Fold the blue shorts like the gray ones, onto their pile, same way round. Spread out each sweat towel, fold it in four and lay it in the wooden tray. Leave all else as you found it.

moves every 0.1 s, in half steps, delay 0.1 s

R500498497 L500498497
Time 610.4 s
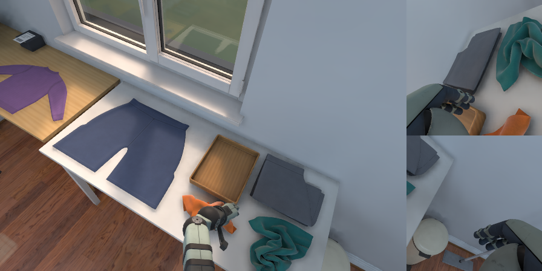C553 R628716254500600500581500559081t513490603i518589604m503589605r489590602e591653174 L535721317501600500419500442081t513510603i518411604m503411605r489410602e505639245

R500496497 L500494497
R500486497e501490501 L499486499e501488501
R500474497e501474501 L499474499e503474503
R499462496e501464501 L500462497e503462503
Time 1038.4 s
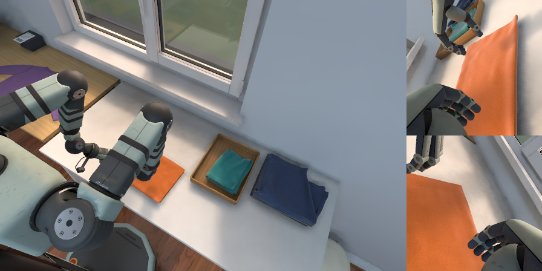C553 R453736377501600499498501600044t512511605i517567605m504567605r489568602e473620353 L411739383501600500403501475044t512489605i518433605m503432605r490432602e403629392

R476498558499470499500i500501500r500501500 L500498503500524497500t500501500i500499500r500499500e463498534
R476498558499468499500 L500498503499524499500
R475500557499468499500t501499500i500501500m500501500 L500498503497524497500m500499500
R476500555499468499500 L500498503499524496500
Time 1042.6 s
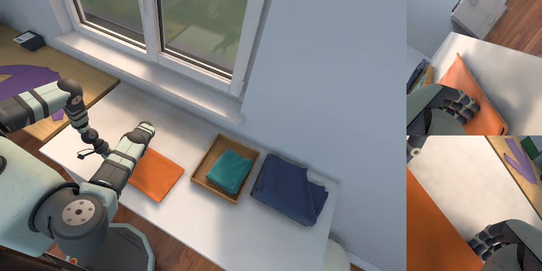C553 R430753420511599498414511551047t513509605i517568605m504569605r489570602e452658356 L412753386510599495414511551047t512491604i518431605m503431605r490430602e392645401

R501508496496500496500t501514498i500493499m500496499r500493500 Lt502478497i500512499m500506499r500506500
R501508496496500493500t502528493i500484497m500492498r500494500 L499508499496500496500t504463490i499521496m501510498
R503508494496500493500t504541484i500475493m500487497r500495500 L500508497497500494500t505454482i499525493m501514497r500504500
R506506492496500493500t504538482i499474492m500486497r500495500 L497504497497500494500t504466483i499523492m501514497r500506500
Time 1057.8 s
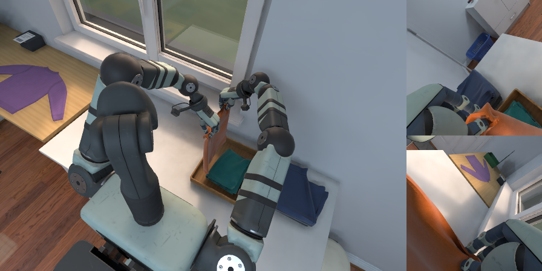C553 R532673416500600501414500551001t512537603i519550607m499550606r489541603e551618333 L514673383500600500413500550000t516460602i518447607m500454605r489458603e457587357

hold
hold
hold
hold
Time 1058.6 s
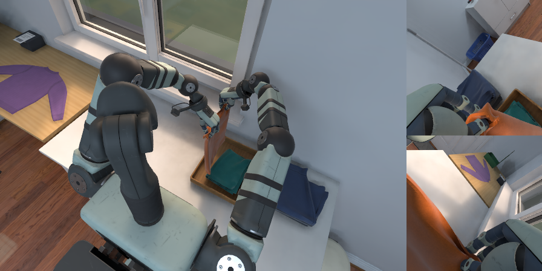C553 R532673416500600501414500551001t512537603i519550607m499550606r489541603e551618333 L514673382500600500413500550000t516460602i518447607m500454605r489458603e457587357

hold
hold
hold
hold
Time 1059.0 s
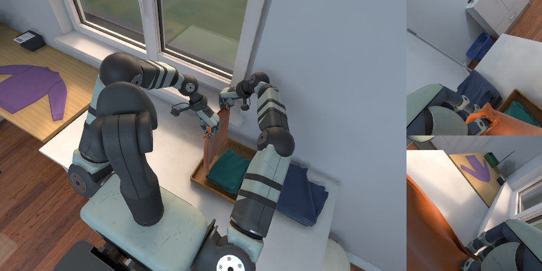C553 R532673416500600501414500551001t512537603i519550607m499550606r489541603e551618333 L514673382500600500413500550000t516460602i518447607m500454605r489458603e457587357

hold
hold
hold
hold
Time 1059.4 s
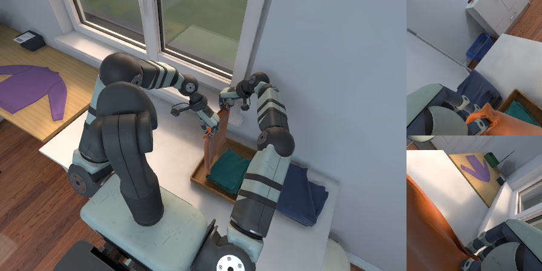C553 R532673416500600501414500551001t512537603i519550607m499550606r489541603e551618333 L514673382500600500413500550000t516460602i518447607m500454605r489458603e457587357

hold
hold
hold
hold
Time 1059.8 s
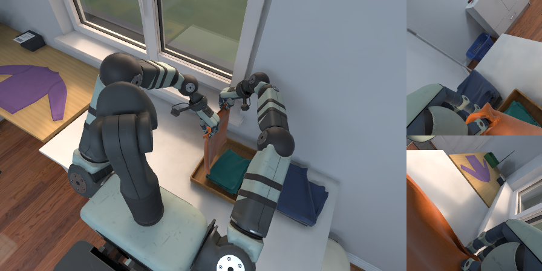C553 R532673416500600501414500551001t512537603i519550607m499550606r489541603e551618333 L514673382500600500413500550000t516460602i518447607m500454605r489458603e457587357

hold
hold
hold
hold
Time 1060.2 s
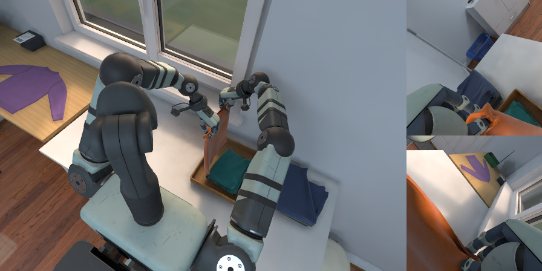C553 R532673416500600501414500551001t512537603i519550607m499550606r489541603e551618333 L514673382500600500413500550000t516460602i518447607m500454605r489458603e457587357

hold
hold
hold
hold
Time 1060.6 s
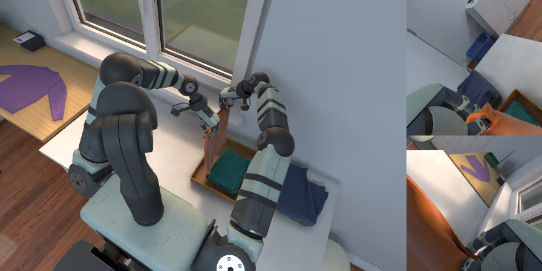C553 R532673416500600501414500551001t512537603i519550607m499550606r489541603e551618333 L514673382500600500413500550000t516460602i518447607m500454605r489458603e457587357

hold
hold
hold
hold
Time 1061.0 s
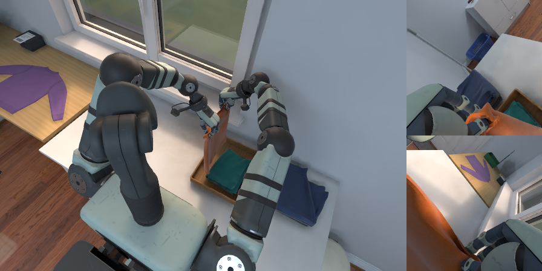C553 R532673416500600501414500551001t512537603i519550607m499550606r489541603e551618333 L514673382500600500413500550000t516460602i518447607m500454605r489458603e457587357

hold
hold
hold
hold
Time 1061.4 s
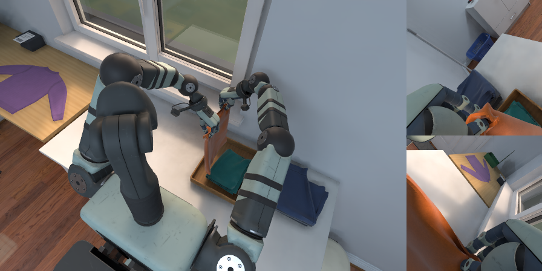C553 R532673416500600501414500551001t512537603i519550607m499550606r489541603e551618333 L514673382500600500413500550000t516460602i518447607m500454605r489458603e457587357

hold
hold
hold
R497508497 L497506497
R497516497 L497512497
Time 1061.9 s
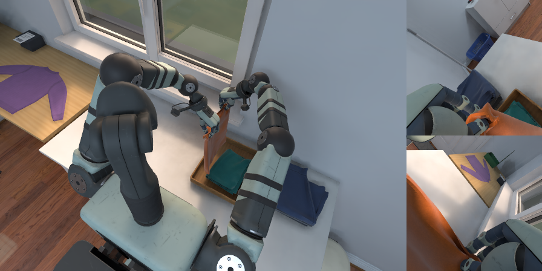C553 R532673416500600501414500551001t512537603i519550607m499550606r489541603e551618333 L514673382500600500413500550000t516460602i518447607m500454605r489458603e457587357

R496526496501500499500 L497520497500502500500
R497534497 L497526497
R500540494 L500536494
R506542492501498499500 L507538493
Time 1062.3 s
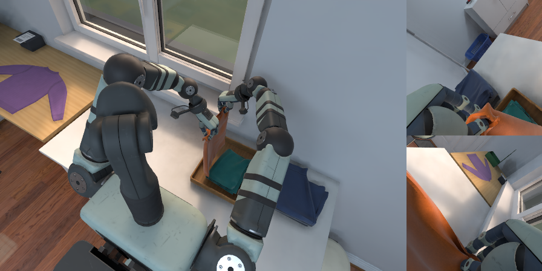C553 R531678416501600502414500551001t512537603i519550607m499550606r489541603e550619333 L514677382500600500414500551000t517460602i518447607m500454605r489458603e458589358

R520532486 L520528486
R530518479 L530516479
R537508475 L537510472
R540506472 L541508470
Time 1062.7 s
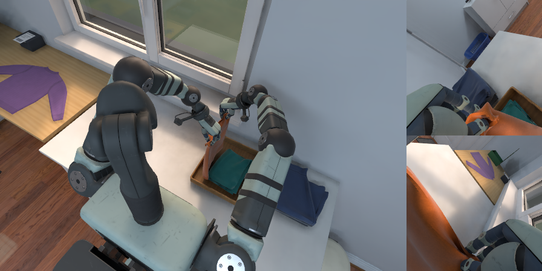C553 R535686414502600502414500551001t512537603i519550607m499550606r489541603e553620333 L517684380500600500414500551000t517460602i518447607m500454605r489458603e463592359

R540510472 L540508472
R538514473 L538512476e520514503
R535516476 L537516477e511514511
R534518477 L535518476e509516517
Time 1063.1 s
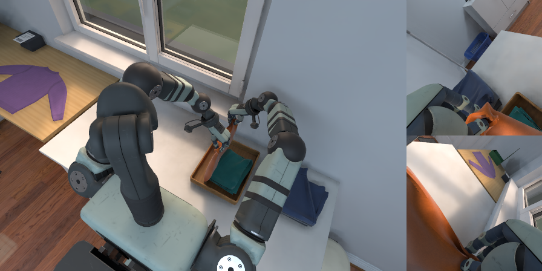C553 R544688409501600502414500551001t512537603i519550607m499550606r489541603e558619329 L526686375500600500414500551000t517460602i518447607m500454605r489458603e468594358

R534520477 L535518476e510518516
R533522476 L533520476e517520511
R533524476 L531524477e518522513
R531524477 L531526477e517524517
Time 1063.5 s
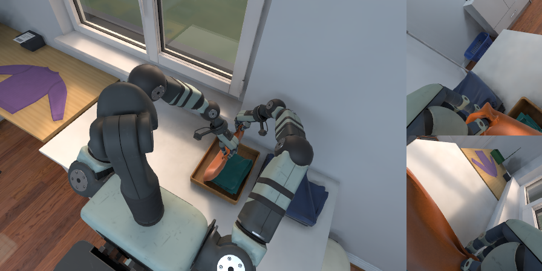C553 R551693404502600502414500551001t512537603i519550607m499550606r489541603e562619327 L534691370500600500414500551000t517460602i518447607m500454605r489458603e470597360

R531528480 L531526480e520526514
R528530480 L528528480e520528514
R528530480 L525530480e517530517
R525530480 L525530480e516532521
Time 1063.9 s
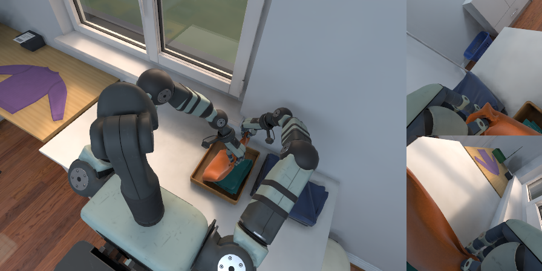C553 R558699400501600502414500551001t512537603i519550607m499550606r489541603e566622326 L541697366500600500414500551000t517460602i518447607m500454605r489458602e474602362

R524532482 L525532483e516534521
R523534483 L523534483e516536521
R523536483 L523536483e517538520
R521534484 L521534484e520538514
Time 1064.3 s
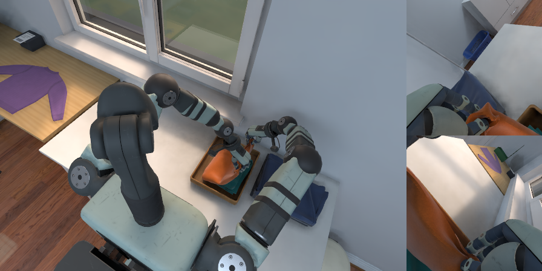C553 R564706396501600502414500551001t512537603i519550607m499550606r489541603e569626325 L547705363500600500414500551000t517460602i518447607m500454605r489458602e477608366

R520532486 L517534486e517538514
R516528487 L516530487e513536516
R510522490 L510522490e511530511
R506516494 L506516494e510522504
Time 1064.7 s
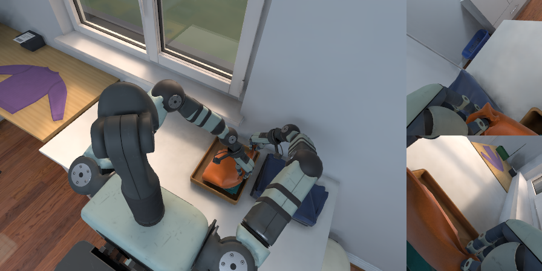C553 R569713394501600502414500551001t512537603i519550607m499550606r489541603e571631324 L552712360500600500414500551000t517460602i518447607m500454605r489458602e480615369

Le506514503
R497500497 L497500497
hold
hold
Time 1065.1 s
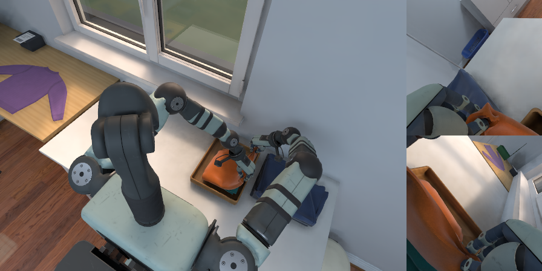C553 R570716393501600502414500551001t512537603i519550607m499550606r489541603e572632324 L553715359500600500414500551000t517460602i518447607m500454605r489458602e481618370

hold
hold
R496498501 L496498501
R493498501
L494498500
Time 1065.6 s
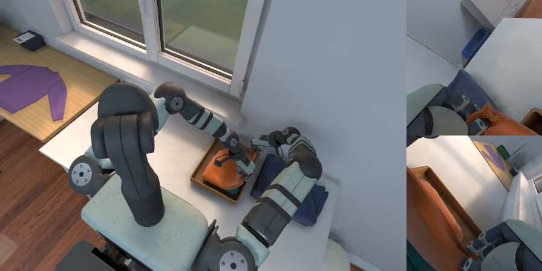C553 R570716393501600502414500551001t512537603i519550607m499550606r489541603e572632324 L553714359500600500414500551000t517460602i518447607m500454605r489458602e481618370

hold
hold
hold
R497506500 L496506499
R494514500 L493514501
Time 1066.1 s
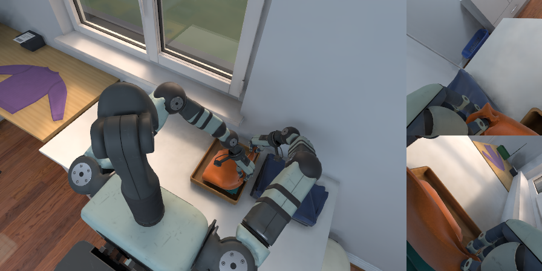C553 R570716393501600503414500551001t512537603i519550607m499550606r489541603e572632325 L552715359500600500414500551000t517460602i518447607m500454605r489458602e481617370

R489518503 L489520503
R483520509 L483520509
R472516514 L472516514
R465512518 L462512518501500501500
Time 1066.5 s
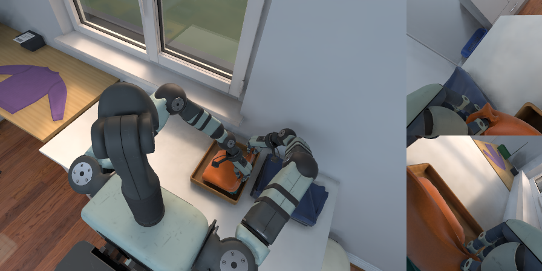C553 R568720395501600502414500551001t512537603i519550607m499550606r489541603e571635326 L550719361500600500414500551000t517460602i518447607m500454605r489458602e481620371

R462510518501502501500 L459512518
R463510520503502503500 L462510518503500503500
R465510518503500503500 L463512520501500504500
R466512517503500503500 L465514518501500504500
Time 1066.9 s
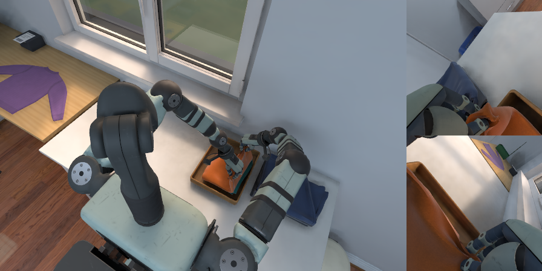C553 R560723399500600503414498551001t512537603i519550607m499550606r489541603e568638329 L542722365499600501414498551000t517460602i518447607m500454605r489458602e478619374

R469516517503500503500 L465516518503500506500
R469518517503500503500 L466518517
R469522514503500506500m505483491 L467522516503500503500
R472522514 L469526514503500503500
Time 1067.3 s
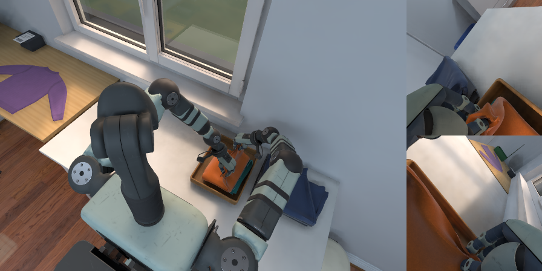C553 R553727403497600505414495551001t512537603i519551607m499550606r489541603e565642332 L535726370496600502414495551000t517460602i518447607m500454605r489458602e476620376

R473526513504500504500 L470528513503500506500
R475528511504500504500 L473528513503500506500
R477530509504500504500 L475530511504500507500
R480530509503500506500 L479532510504500507500
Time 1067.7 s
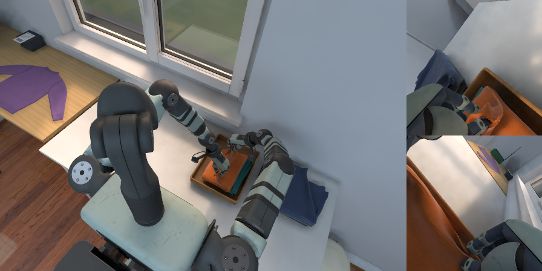C553 R548733406494600507414491551001t512537602i519551607m501550607r489541603e563650334 L529732373492600504414491551000t517460602i518447607m501455605r489458602e476623378

R483530509503500506500 L482530507504500504500
R486526506504500504500 L484528507503500503500
R489520503 L487522504t503467476
R492514500 L490516501501500501500
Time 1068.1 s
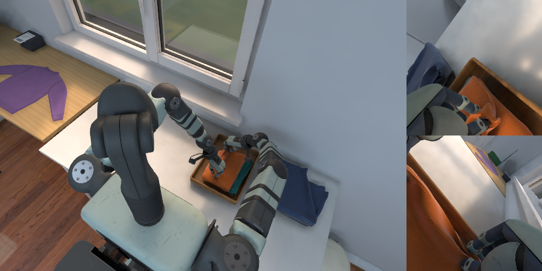C553 R545739408490599509415487550001t512537602i519551607m501550607r489541603e562659334 L526739375489599507415487551000t517460602i518448607m501455605r489458602e477627379

R496506499 L494508500
hold
R500498497501500501500 Lr500502500
hold
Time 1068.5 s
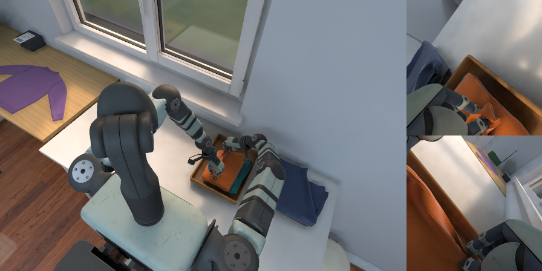C553 R544741409490599509415487550001t512537602i519551607m501550607r489541603e561662334 L525740376489599507415487551000t517460602i518447607m501455605r489458602e477628379

hold
hold
Rt506533478i497470485m504483492r500499499 Lt502470479i498531485m504511494r501501499
Rt504520489i498480491m503489494r500503499 Lt499483490i498521491m503506496r500497499
Rt501500500i499494497m503497498r500508500 Lt497503501i499508497m501498500r500493499
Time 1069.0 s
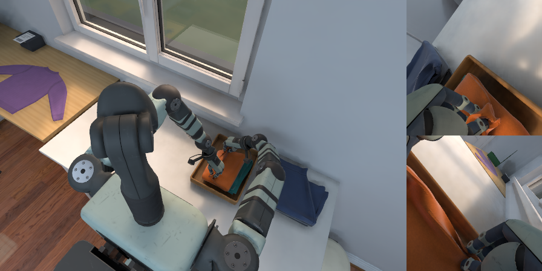C553 R544741409489599509415486550001t512537602i519551607m500550607r489541603e561662334 L525740376489599507415487551000t517460602i518447607m502455605r489459603e477628379

Rt501492502i500499498m503501498 Lt495511502i501502498m499495500r500493499
Rt501491502m502501499r501507499 Lt495512503i503502499m500494501r501492500
R496498496t500493501i501499498m502501499 Lt495510502i502501499m500495501r501496500
Rt500495501i501499499 Lt497507501m500498501r500498500
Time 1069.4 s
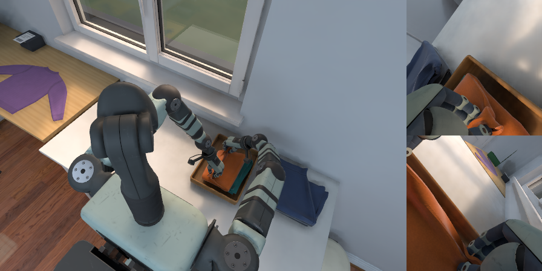C553 R544741409489599510415486550009t513530604i517551606m503551605r489549603e561662334 L525740375488599507415486551006t514469604i517449605m503451605r489451602e477628379

Rt500497500r500501500 Lt499501500
Rt500495500i500503500m499503500r500504500 Lt501501499i500497500m500498500r500498500
Rt500497500i500505501m499505501r500505500 Lt501502499i500495500m500496499r500495500
Rt500498500
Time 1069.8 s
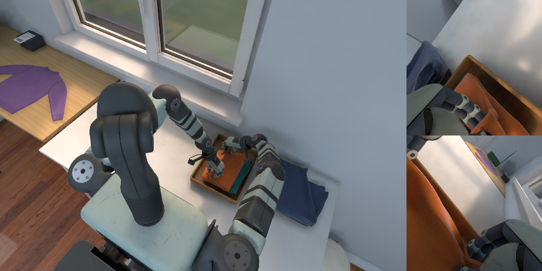C553 R544741409489599510415486550014t513525605i518551605m504551605r490552602e561662334 L525740375488599507415486551013t512474605i518449605m503448606r489449602e477628379

Rm500502500
Rt500499500i500502500m500502500r500502500 Lt500502500i500497500m500498500r500497500
Rt500495500i500505500m500505500r500505500 Lt500505500i500495500m500495500r500495500
Rm500505500
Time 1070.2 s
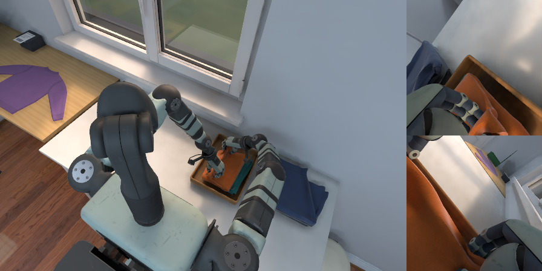C553 R544741409489599510415486550020t513523605i518556606m503555605r490556602e561662334 L525740375488599507415486551020t512477604i518445605m503445605r489444602e477628379

hold
hold
hold
Rt500498500i500502500m500502500r500502500 Lt500503500i500496500m500497500r500497500
Rt500495500i500505500m500505500r500505500 Lt500505500i500495500m500495500r500495500
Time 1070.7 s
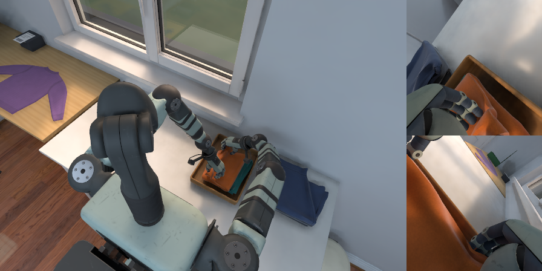C553 R544741409489599510415486550029t513519605i518560606m503560605r490561602e561662334 L525740375489599507415486551028t512481604i518440605m503440605r489440602e477628379

hold
hold
hold
hold
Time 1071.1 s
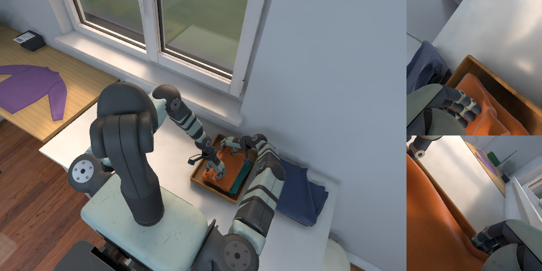C553 R544741409489599510415486550038t512514605i518565606m503565605r490565602e561662334 L525740375489599507415486551038t512486604i518436605m503435605r489435602e477628379

R497496497t500498500i499502500m500502500r500502500 L499496499t501503500i500497500m500497500r500497500
R497490497499500496500t500495500i499504500m500504500r500504500 L497492500499500499500t501505500i500495500m500495500r500495500
R496480499497500494500t500498500i500501500m500501500r500502500 L496482499497500497500t500503500i500497500m500497500r500497500
R494468500496500493500t500495500i500504500m500504500r500504500 L494470500496500493500t500505500i500496500m500496500r500496500
R493456499496500493500t500496500r500503500 L494456500496500490500
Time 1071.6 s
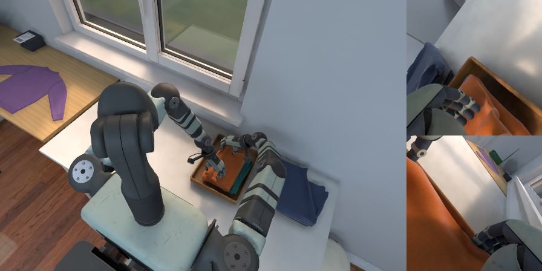C553 R544738409492599508414489550044t512511605i518568606m503568605r490568602e561659335 L525738376490599506415488551045t513490604i518432605m503431605r489431602e476627380

R493444499496500490500r500503500 L494446500494500489500
R493442499494500489500i500502500m500502500 L496446499493500490500
R494448500493500490500 L499452499494500492500
R496464499494500494500 L499468499496500493500
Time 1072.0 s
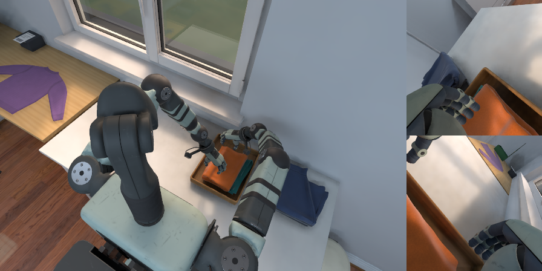C553 R543727409499600504414497551051t512508605i518571606m503571605r490571602e559646336 L525727376498600502414497551051t513493604i518430605m503429605r489429602e470620381

L499484499
hold
hold
R497498497
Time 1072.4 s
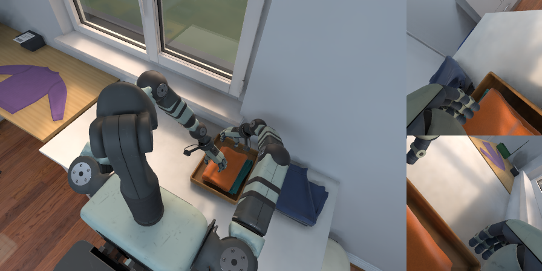C553 R543724409501600502414500551051t512508605i518571606m503571605r490571602e558642337 L525724376500600500414500551051t513493604i518430605m503429605r489429602e468618381

hold
hold
R499498496 L500500497
hold
hold
